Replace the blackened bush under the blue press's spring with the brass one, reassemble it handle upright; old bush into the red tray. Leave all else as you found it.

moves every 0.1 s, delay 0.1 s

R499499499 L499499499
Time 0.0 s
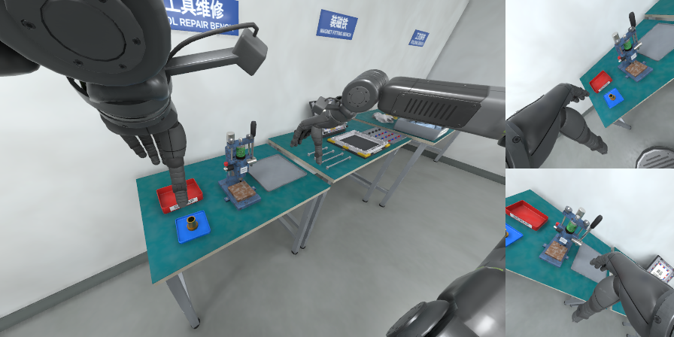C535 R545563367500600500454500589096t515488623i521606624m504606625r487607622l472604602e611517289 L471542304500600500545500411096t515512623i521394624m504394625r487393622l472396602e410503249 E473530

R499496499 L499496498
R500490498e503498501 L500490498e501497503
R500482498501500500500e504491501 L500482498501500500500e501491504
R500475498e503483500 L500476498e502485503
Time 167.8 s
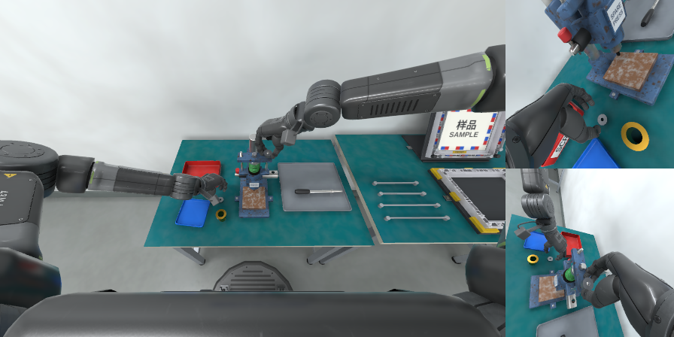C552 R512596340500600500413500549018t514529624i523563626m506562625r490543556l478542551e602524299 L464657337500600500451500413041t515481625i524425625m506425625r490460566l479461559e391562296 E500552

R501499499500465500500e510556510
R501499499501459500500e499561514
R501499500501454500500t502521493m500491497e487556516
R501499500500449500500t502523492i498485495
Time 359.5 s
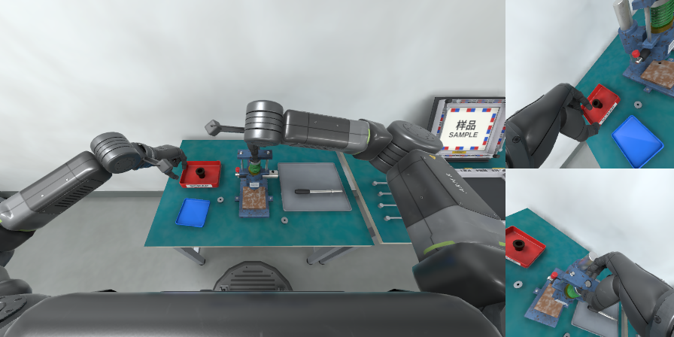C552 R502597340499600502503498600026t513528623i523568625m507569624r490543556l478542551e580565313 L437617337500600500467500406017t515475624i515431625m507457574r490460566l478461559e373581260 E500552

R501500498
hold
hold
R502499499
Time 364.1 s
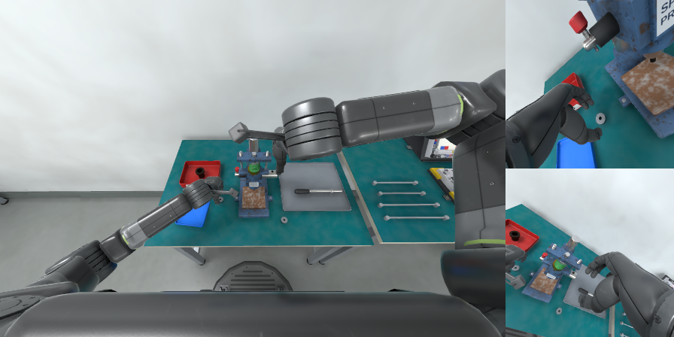C552 R518587321499600502507498600045t515517624i524576626m506576625r490540566l479539559e594538308 L463660338500600500501500400045t515485625i523424626m507425626r490460566l478461559e401614264 E500552

R513560493499502499500e510537497 Lt500498500i500501500m499500500r500500501l500500501
R513564494499503500500e508538495 Lt500492499i500503500m500502500r499500500l501500500
R513564494e508536493 Lt499506501i501494501m501494502r500500501l500500501
R514565494500502500500e507538491
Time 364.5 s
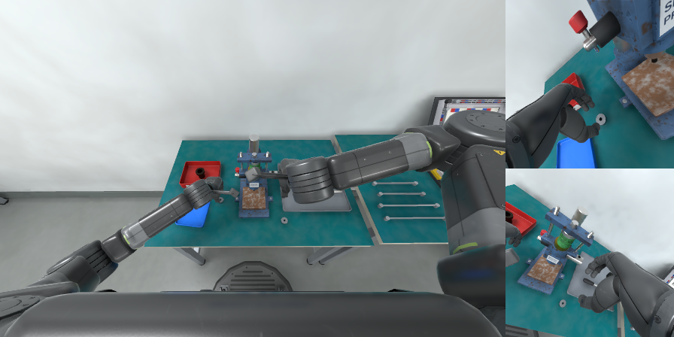C552 R525616317500600501511499599045t515517624i524576626m506576625r490540566l479539559e600557305 L464660338500600500501500400032t515476624i523429625m506429625r490460566l479461559e402614263 E500552

R513564494500502500500e507541488
R513564495500503500500 Lm500499500
R513564495500503500500
R513564495500502500500
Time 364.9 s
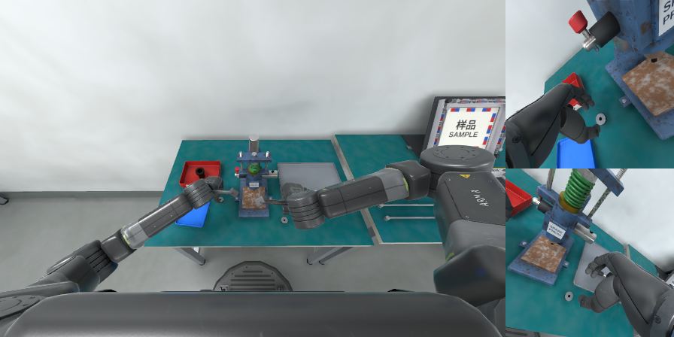C552 R530643316500600500515500599045t515517624i524576626m506576625r490540566l479539559e602573299 L464660338500600500501500400039t515480624i524426625m507426625r490460566l479461560e401614264 E500552

R512560495500502500500e499528488
R508538496
hold
R500500500
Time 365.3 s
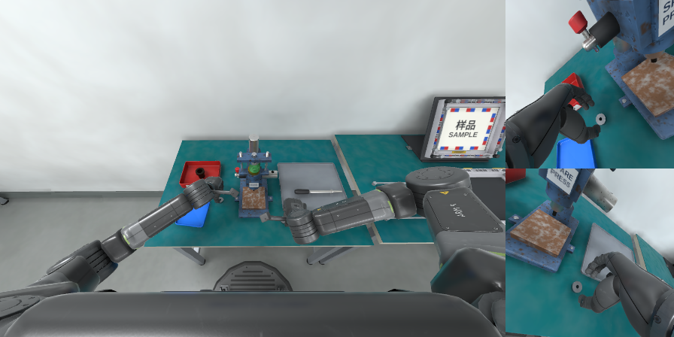C552 R534660314500600500516500599045t515517624i524576626m506576625r490540566l479539559e602581296 L464660338500600500501500400039t515480624i524426625m507426625r490460566l479461560e401614264 E500552

hold
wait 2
R499498500 L499499499
hold
R499499500 L498499500
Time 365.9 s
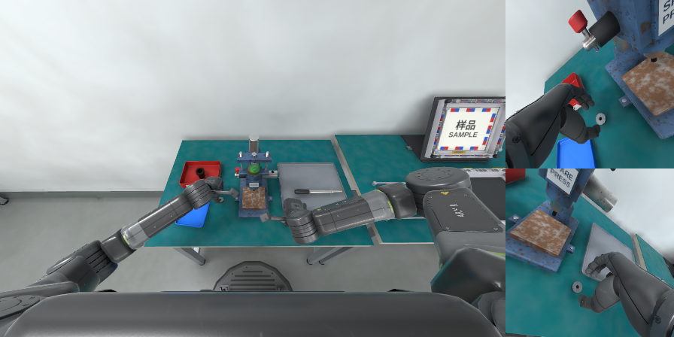C552 R533660314500600500516500599045t515517624i524576626m506576625r490540566l479539559e602581296 L463660338500600500501500400039t515480624i524426625m507426625r490460566l479461560e401614263 E500552

L499499500
hold
hold
L500507500
L501514500
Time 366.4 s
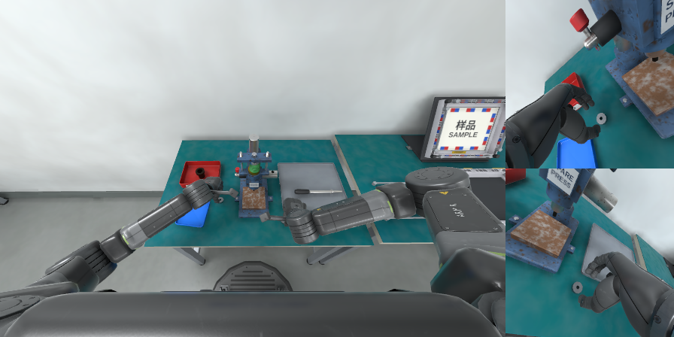C552 R533660314500600500516500599045t515517624i524576626m506576625r490540566l479539559e602581296 L463660338500600500501500400039t515480624i524426625m507426625r490460566l479461560e401614263 E500552

L501518499
L501517499
L500518499
L500517500
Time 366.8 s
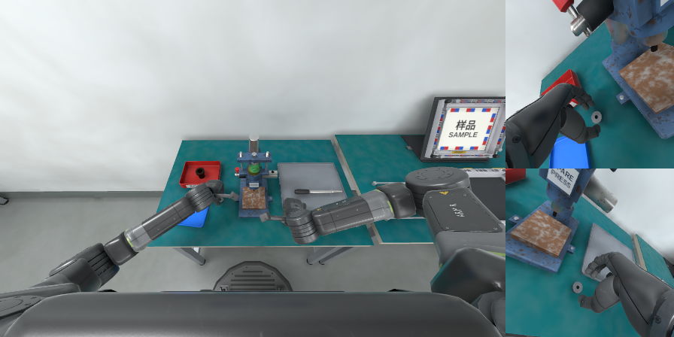C552 R533660314500600500516500599045t515517624i524576626m506576625r490540566l479539559e602581296 L463667338500600500500500400039t515480624i524426625m507426625r490460566l479461560e403616261 E500552

L500510500
L500503500
hold
hold
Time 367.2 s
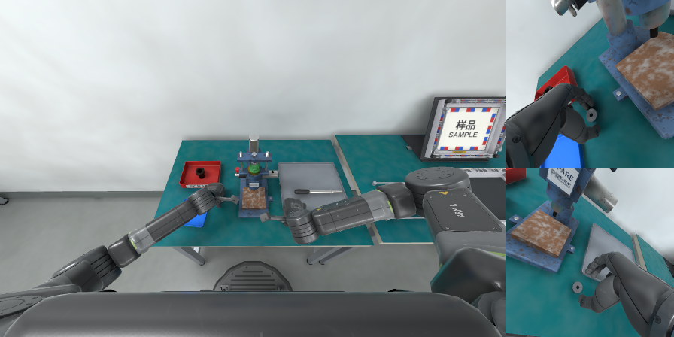C552 R533660314500600500516500599045t515517624i524576626m506576625r490540566l479539559e602581296 L463671338500600500500500400039t515480624i524426625m507426625r490460566l479461560e404617261 E500552

Lt500496500i500504500m500505500
hold
Lt500496500i500504500m500505500
Lt500496500i500504500m500505500
Li500504500m500505500
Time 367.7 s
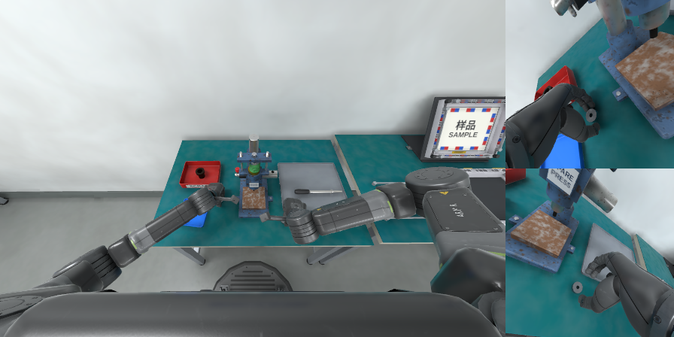C552 R533660314500600500516500599045t515517624i524576626m506576625r490540566l479539559e602581296 L463671338500600500500500400029t515475624i524431625m507432625r490460566l479461560e404617261 E500552

Lt500497500i500504500m500505500
Lt500497500i500504500m500505500
Lt500496500i500504500m500501500
Lt500501500i500504500
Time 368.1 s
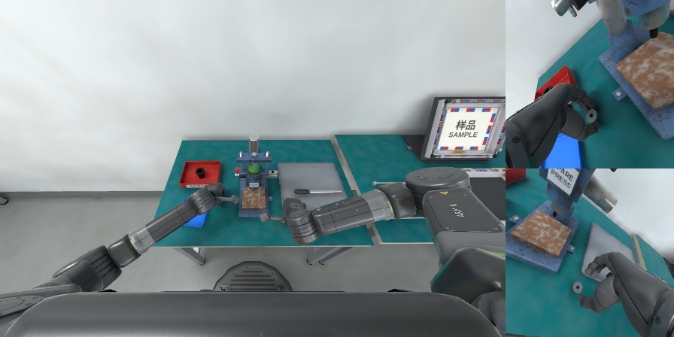C552 R533660314500600500516500599045t515517624i524576626m506576625r490540566l479539559e602581296 L463671338500600500500500400023t515474624i524436625m507436626r490460566l479461560e404617261 E500552

Lt500499500i500499500m500502499
Lt501491498i499503499m499506498r500500499l500500499
Lt501484496i499505498m499508497r500500497l501500497
L500492499t501484496i499507498e496497503
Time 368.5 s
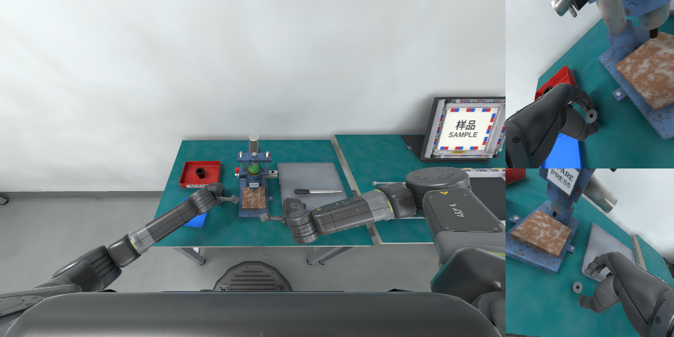C552 R533660314500600500516500599045t515517624i524576626m506576625r490540566l479539559e602581296 L463671338500600500500500400020t515472624i524436625m506437625r490460565l479461558e404617261 E500552

L500477499i499507498m500508497r500500497l501499497e494494506
L501461500501497500500t501485496i499508498r500500497l501500497e496494509
L502451501500492500500r500500497l500500498e502497512
L505444501500487500500t501483495m500508497r500500497l500500498e511499518
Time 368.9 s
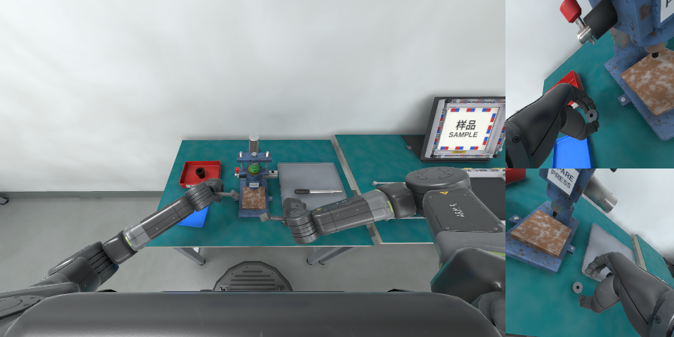C552 R534660314500600500516500599045t515517624i524576626m506576625r490540566l479539559e602581296 L464658338500600500506500400020t515472624i524437625m506437625r490460561l479461555e402614264 E500552

L507438501500483500500t501481494i498509497m500509496r500500497l500500498e519500524
L507435501500481500500t501479493i498510497m500510496l500499498e526499530
L507435501499481501500r500499498l500499498e531496535
L506445501499484501500
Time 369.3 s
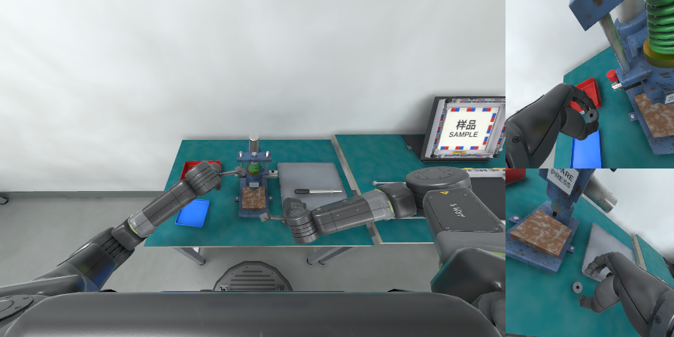C552 R533660314500600500516500599045t515517624i524576626m506576625r490540566l479539559e602581296 L466632338500600500530500405019t515471624i523437625m507437625r491460558l479460552e411614275 E500552

L505463500500489500500e519492525
L507477501t502480494r499499499l500499499e491469533
L502483500500496500500e469443542
L496484500499494501500e472443537
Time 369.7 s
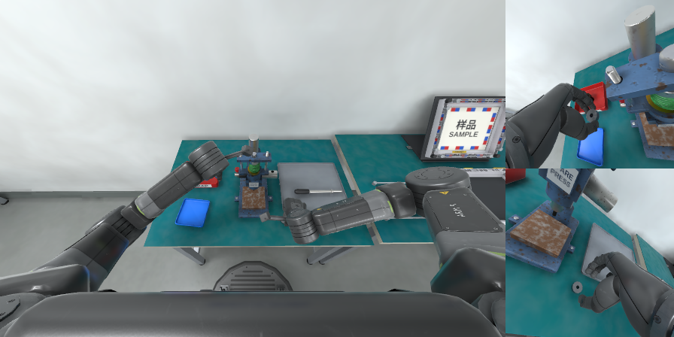C552 R533660314500600500516500599045t515517624i524576626m506576625r490540566l479539559e602581296 L469620339500600501540501409019t515471624i523437625m507437625r490458557l478459551e410602289 E500552

L497486499499494500500r500498499e486458525
L501485499499495500500e493463521
L502484499500496500500e495462520
L502481500500495500500e497459520
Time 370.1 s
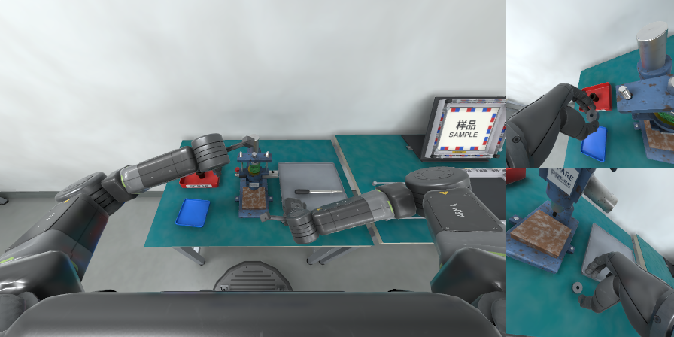C552 R533660314500600500516500599045t515517624i524576626m506576625r490540566l479539559e602581296 L468615338499600500547501412019t515471624i523437625m507437625r490457556l478458551e406585299 E500552

L503470500500492500500e501443524
L503459500499488500500e505428525
L505451500499485500500e512422522
L508446500500483500500e519420516
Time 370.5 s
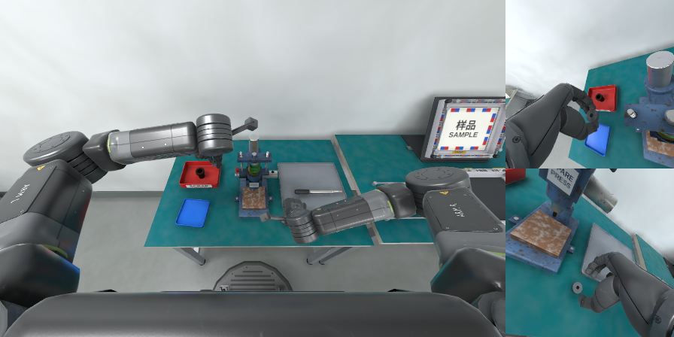C552 R533660314500600500516500599045t515517624i524576626m506576625r490540566l479539559e602581296 L470600339500600500561500420019t515471624i523437625m507437625r490457556l478458551e408558308 E500552

L515450501500480500500e527425511
L525471502500476500500e544444511
L532492502500471500500e553464511
L532504501499468500500e556476509
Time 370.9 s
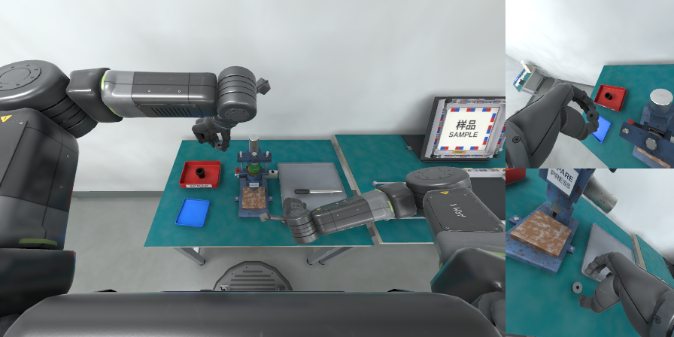C552 R533660314500600500516500599045t515517624i524576626m506576625r490540566l479539559e602581296 L479588340499600500584501445019t515471624i523437625m507437625r490457556l478458551e424534313 E500552

L529505500500466500500e552478504
L526505499500465500500e551479500
L521504499500470500500e543485498
L512501499501483499500e523492498
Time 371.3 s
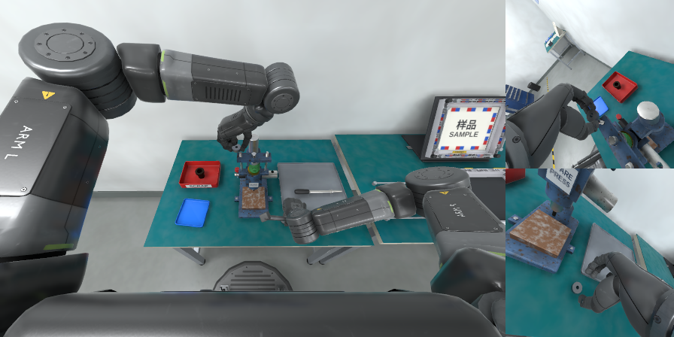C552 R533660314500600500516500599045t515517624i524576626m506576625r490540566l479539559e602581296 L490590340499600499599501489019t515471624i523437625m507437625r490457556l478458551e444526313 E500552

hold
hold
hold
hold
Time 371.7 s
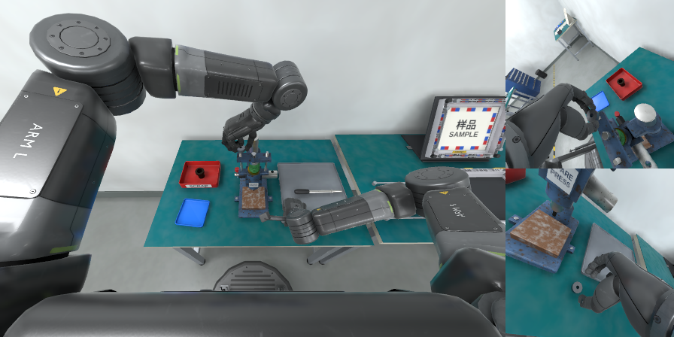C552 R533660314500600500516500599045t515517624i524576626m506576625r490540566l479539559e602581296 L491590340500600500600500494019t515471624i523437625m507437625r490457556l478458551e446525313 E500552

hold
L499499498
hold
hold
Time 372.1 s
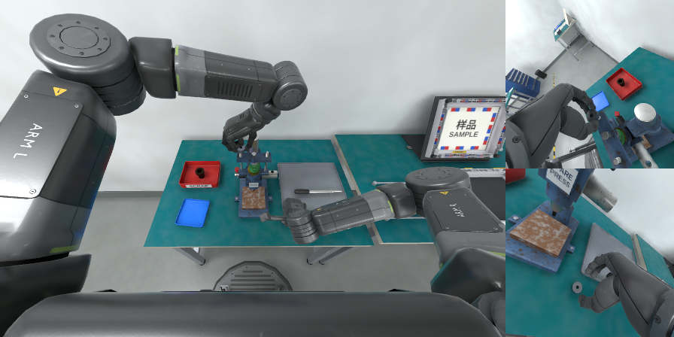C552 R533660314500600500516500599045t515517624i524576626m506576625r490540566l479539559e602581296 L491590340500600500600500494019t515471624i523437625m507437625r490457556l478458551e445525313 E500552

hold
L498500498
L497501498499500501500e503494498
L497504498e504494498
L499505499e504495498
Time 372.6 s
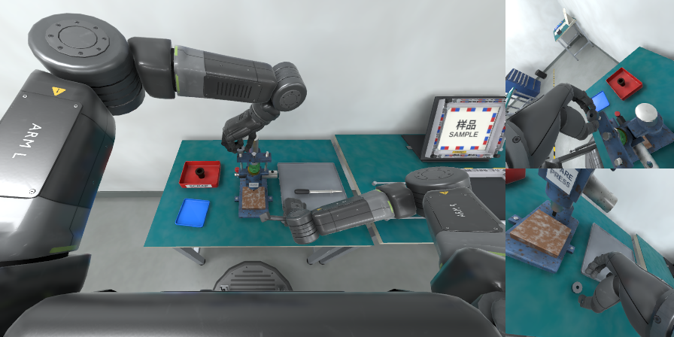C552 R533660314500600500516500599045t515517624i524576626m506576625r490540566l479539559e602581296 L490591340499600499600501494019t515471624i523437625m507437625r490457556l478458551e446524313 E500552

L499505499
hold
hold
hold
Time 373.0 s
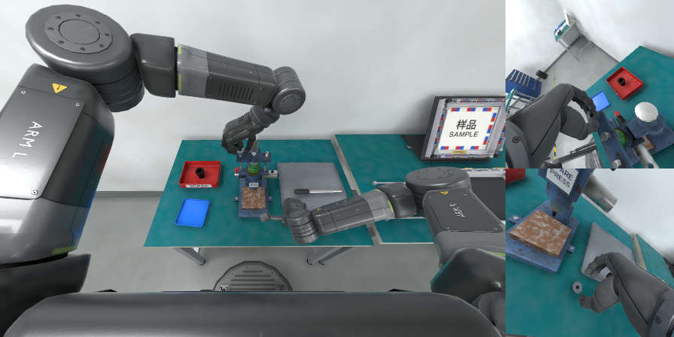C552 R533660314500600500516500599045t515517624i524576626m506576625r490540566l479539559e602581296 L490593340499600499600501494019t515471624i523437625m507437625r490457556l478458551e447524313 E500552

hold
Lt501480494i499510497
L499500498
L499502499e502497499
L499504499e504495498
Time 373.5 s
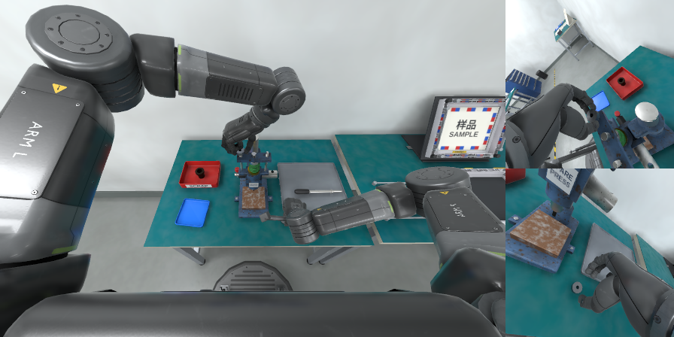C552 R533660314500600500516500599045t515517624i524576626m506576625r490540566l479539559e602581296 L490593340499600499600501494019t515471624i524437625m507437625r490457556l478458551e447523312 E500552

L500505499501500499500e504495498
L500504499501513499500e498492497
L499501499500537499500e486486495
L499500498500556499500e471490496
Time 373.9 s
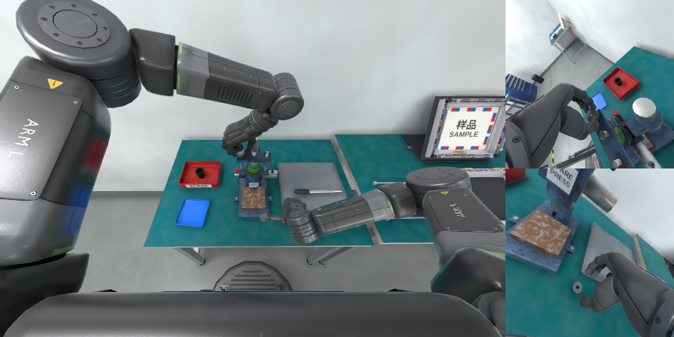C552 R533660314500600500516500599045t515517624i524576626m506576625r490540566l479539559e602581296 L490595340500600500596500472019t515471624i524437625m507437625r490457556l478458551e445520311 E500552

L499500498500563500500
L499500499500562500500
L499500498500563500500e448496489
L499500498500563499500
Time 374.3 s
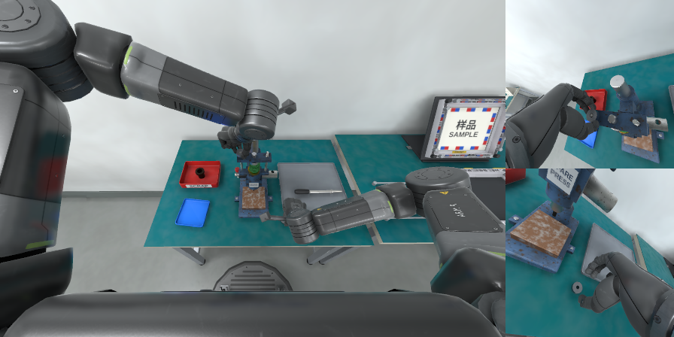C552 R533660314500600500516500599045t515517624i524576626m506576625r490540566l479539559e602581296 L490595340499600500539500408019t515471624i524436625m507437625r490457556l478458551e428517308 E500552

L499500498500563499500e441507483
L499500498500558500500
L499500498500550500500
L499500498499544500500e470508487
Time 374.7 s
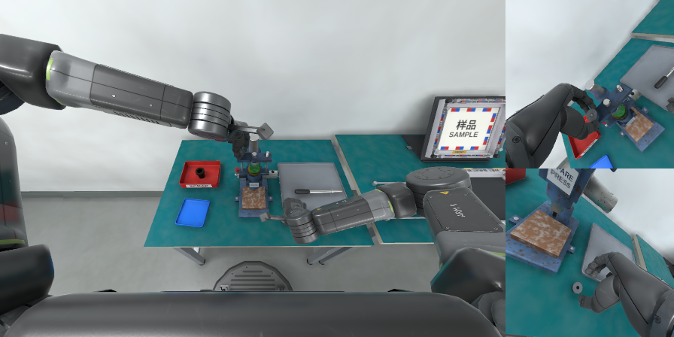C552 R534660314500600500516500599045t515517624i524576626m506576625r490540566l479539559e602581296 L491595340499600501458500409019t515471624i524436625m507437625r490457556l478458551e407521302 E500552

L499500498499540499500
L499500498499537499500
L499500498500533499500
L500500498500533499500e490526503
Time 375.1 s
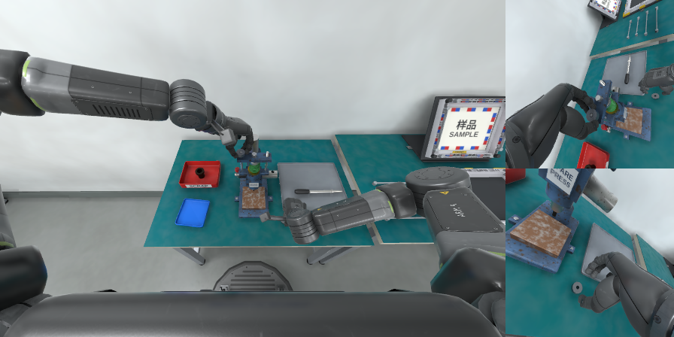C552 R533660314500600500516500599045t515517624i524576626m506576625r490540566l479539559e602581296 L490595340500600501418500443019t515470624i524436625m507437625r490457556l478458551e400524299 E500552

L500500498499535500500e491545508
L500500499499538500500e496555511
Re500500500 L499500499499540500500e506555513
L499500498499545500500
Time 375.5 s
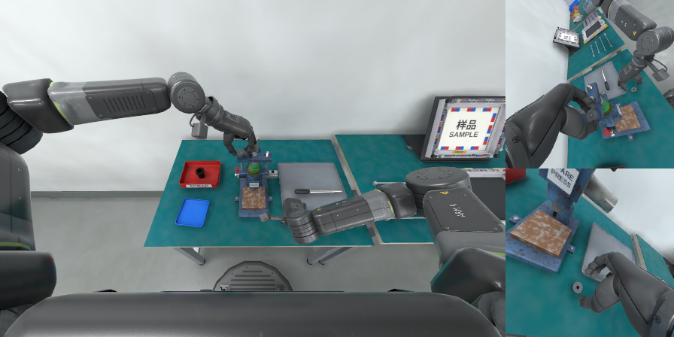C552 R534660314500600500516500599045t515517624i524576626m506576625r490540566l479539559e602581296 L491595340500600501400500492019t515470624i524436625m507437625r490457556l478458551e399543303 E500552

L499500498499552501500
L499500499500557500500
L499500499500561500500
L499499499500562500500e556499521
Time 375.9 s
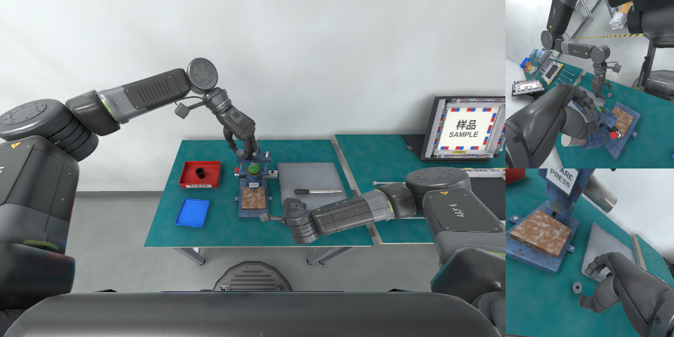C552 R533660314500600500516500599045t515517624i524576626m506576625r490540566l479539559e602581296 L490595340501600500417501555019t514470624i524436625m507437625r490457556l478458551e408551309 E500552

L500499499500563501500
L500499498500563501500e558484512
Re501498500 L500499498501563500500e554470506
L499499499501563500500e546463501
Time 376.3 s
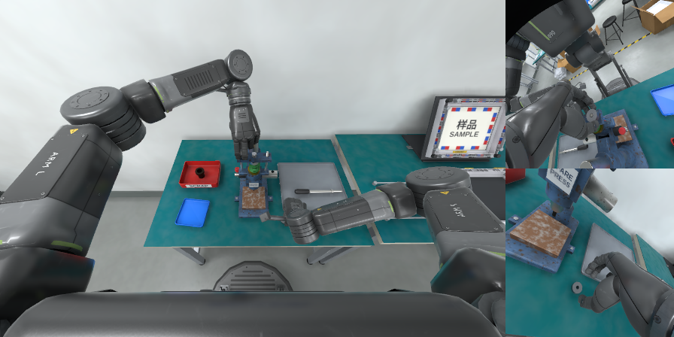C552 R533660314500600500516500599045t515517624i524576626m506576625r490540566l479539559e602581296 L491595339501600500502500600019t515471624i524437625m507438625r490457556l478458551e436545316 E500552

L499499499501563501500e540465497
L499499499500552501500e529473496
L499499499500529501500
hold
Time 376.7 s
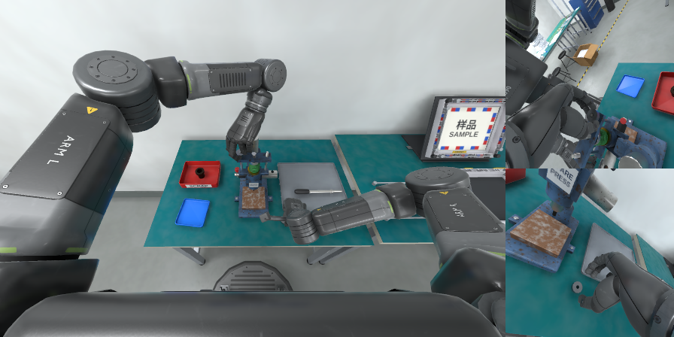C552 R533660314500600500516500599045t515517624i524576626m506576625r490540566l479539559e602581296 L490595340500600499566501576019t516471624i524436625m507438625r490457556l478458551e448535316 E500552

hold
hold
Lt500489497i499506498m499506498
L499499499500499500500t500499500i500501500m500501500
L499499499500498500500t500501500i500499500m500499500
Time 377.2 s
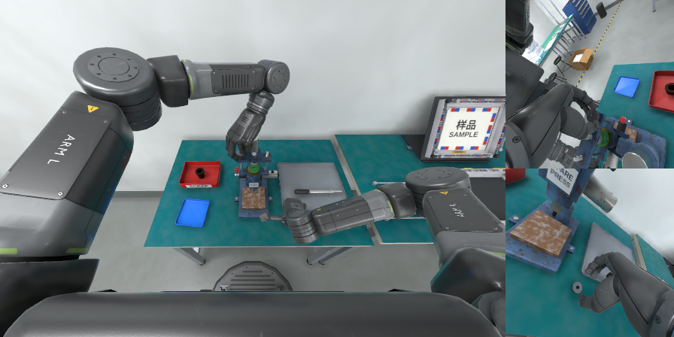C552 R533660314500600500516500599045t515517624i524576626m506576625r490540566l479539559e602581296 L491595340499600499566501575020t516472625i524436625m506437626r490457556l478458551e448535315 E500552

L499499499500494499500t500501500i500498500m500498500
L499500499501474499500t500502500i500498500
L498500499501453500500t500502500i500498500m500498500e479507501
L497499500500440500500t500503500i500497500m500497500
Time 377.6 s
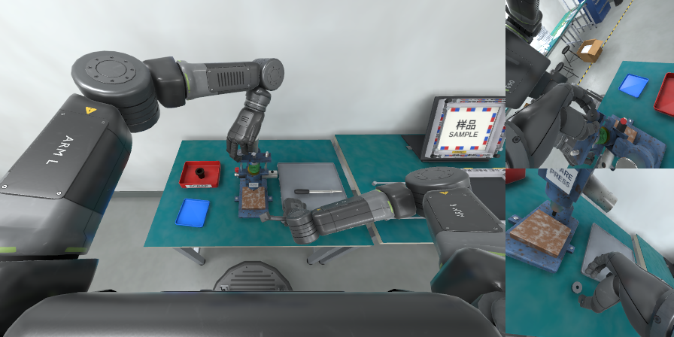C552 R533660314500600500516500599045t515517624i524576626m506576625r490540566l479539559e602581296 L491595340500600500536500593025t516474625i524433626m506435626r490457556l478458551e444537316 E500552

L497499500500437500500e459502498
L498499499500438500500
L498498498500437499500m500498500r500502503l500501504e445493489
L498498497500437499500r500501503l500501503
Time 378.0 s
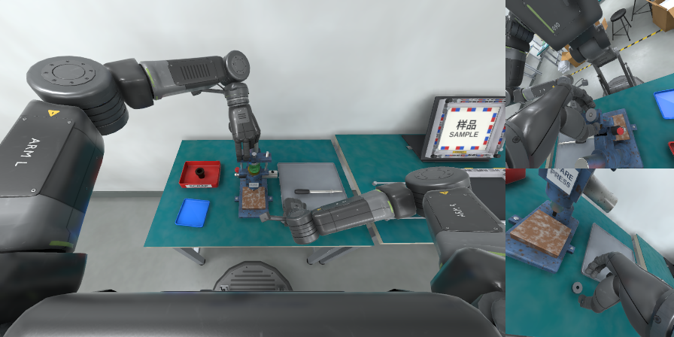C552 R533660314500600500516500599045t515517624i524576626m506576625r490540566l479539559e602581296 L490595340499600500451500587030t516476625i524431626m506432626r490457557l478459552e425536313 E500552

L498498498500437499500i499500500r500502506l501502506e445484478
L499499498501437499500r500501503l500501503
L500499498501438499500t500499500l500500503e465466473
L500498498501442499500r500500502l500500502
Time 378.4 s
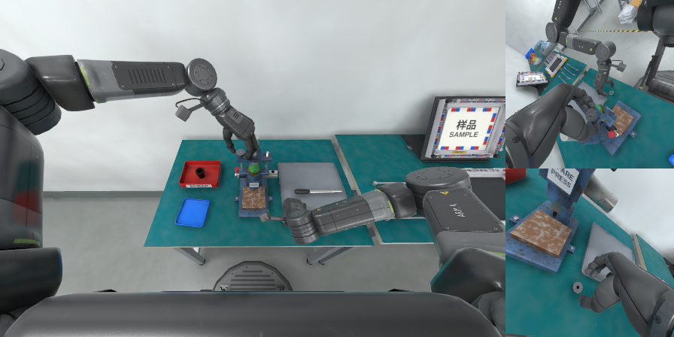C552 R534660314500600500516500599045t515517624i524576626m506576625r490540566l479539559e602581296 L490595340499600500401499515030t516476625i524431626m507431626r490459561l478460557e407527304 E500552

L501498498501447500500e507440476
L501499498500458499500r500500502
L501498498500472499500t499500500r500500502l501500501e529451484
L500499499500483500500r500500502
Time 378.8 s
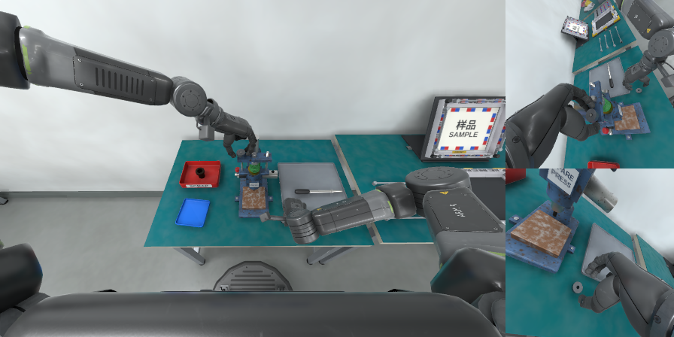C552 R533660314500600500516500599045t515517624i524576626m506576625r490540566l479539559e602581296 L490595340500600500410500457030t515475625i523431626m507431626r490459564l478461559e412506296 E500552

L499499499501487500500
L498500499500488500500r500501501e524478492
L499499499500488501500e516486494
L499499499500488501500e509492497
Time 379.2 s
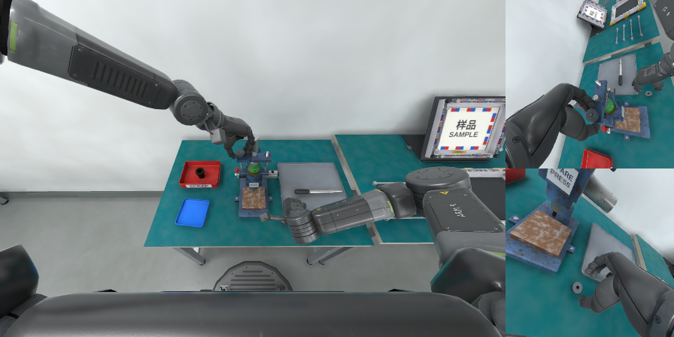C552 R533660314500600500516500599045t515517624i524576626m506576625r490540566l479539559e602581296 L490595340500600500419500441030t515475625i523431626m507431626r490460566l479461559e421496293 E500552

L500499498500488500500e507494497
L500498499500488500500e507494497
L500499499500488500500e501500500
L500499499500484500500
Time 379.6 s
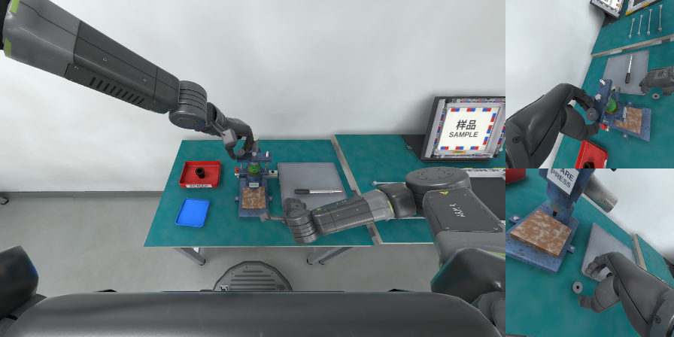C552 R533660314500600500516500599045t515517624i524576626m506576625r490540566l479539559e602581296 L490595339500600500430500429030t515475625i523431626m507431626r490460566l479461559e423495292 E500552

L499500499500474500500
L500499500501464500500
L500498500501457500500
L501498499500450500500e529504512
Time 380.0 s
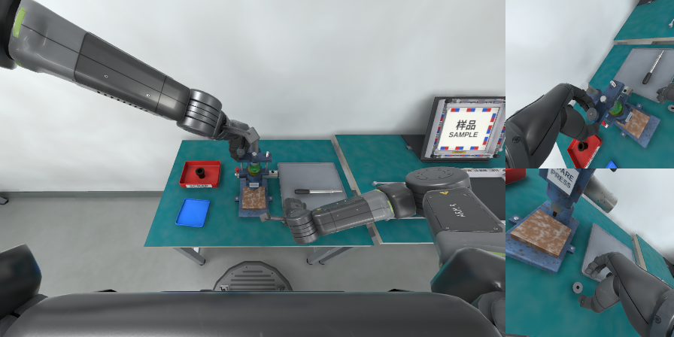C552 R534660314500600500516500599045t515517624i524576626m506576625r490540566l479539559e602581296 L490595340500600500469500405030t515475625i523431626m507431626r490460566l479461559e424498295 E500552

L502499499500443500500e527519522
L501500499501439500500e522540533
L499501499500437500500e525545533
L498500499499437500500
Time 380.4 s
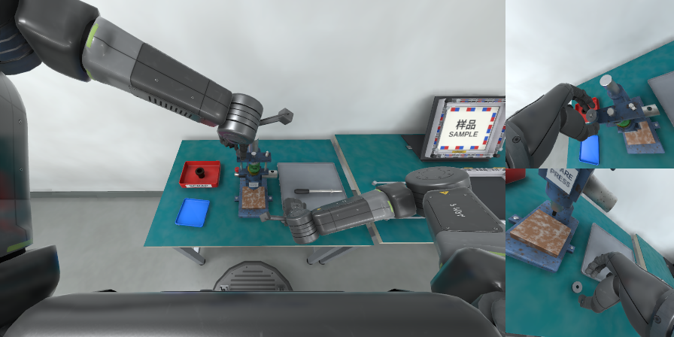C552 R533660314500600500516500599045t515517624i524576626m506576625r490540566l479539559e602581296 L490595340500600501550501413030t515475625i523431626m507431626r490460566l479461559e433511306 E500552

L499500499499437500500
L500500498499438501500e540513507
L501499498499443501500
L500498499500464500500
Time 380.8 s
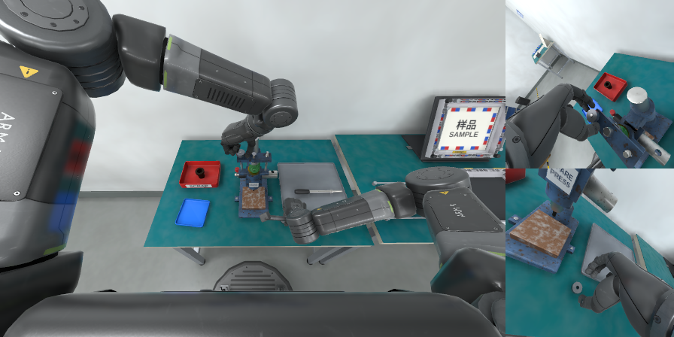C552 R533660314500600500516500599045t515517624i524576626m506576625r490540566l479539559e602581296 L491595340500600500598500482030t515475625i523431626m507431626r490460566l479461559e448517310 E500552

hold
hold
hold
hold
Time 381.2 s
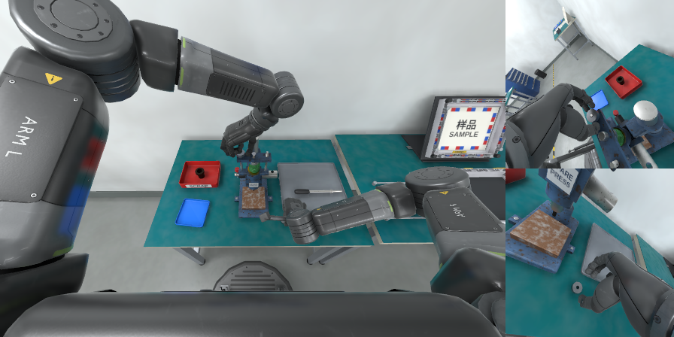C552 R533660314500600500516500599045t515517624i524576626m506576625r490540566l479539559e602581296 L490595340500600500600500494030t515475625i523431626m507431626r490460566l479461559e450519310 E500552

L500499499t500499500i500501500m500502500
Lt500494500i500505500m500506500
L499500499500501500500i500505500
L499500499t500494500i500506500m500506500
